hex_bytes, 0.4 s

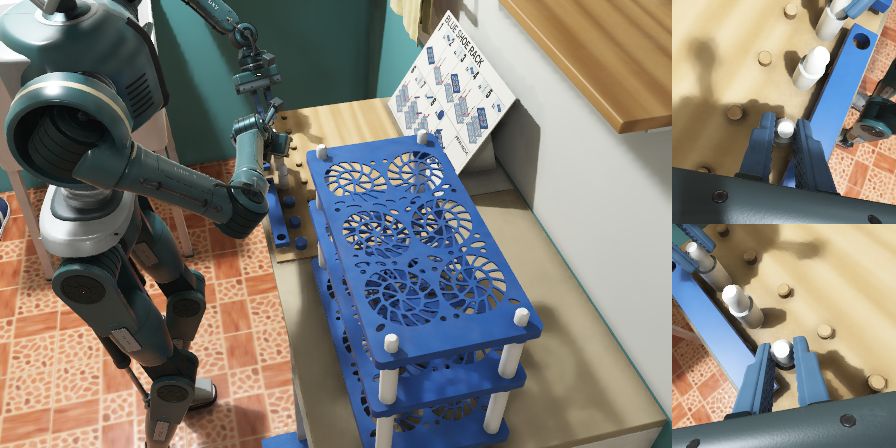R -150 1020 1340, 19 74 64, 96 0 -29, 18. L -184 1019 1483, 27 82 -50, -88 0 -47, 17. Base. Camera 1086, -1 69 73, 100 1 0

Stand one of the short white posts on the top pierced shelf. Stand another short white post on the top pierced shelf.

8C98106FA7F5801809FED87F7F7751800800800FFF800800800
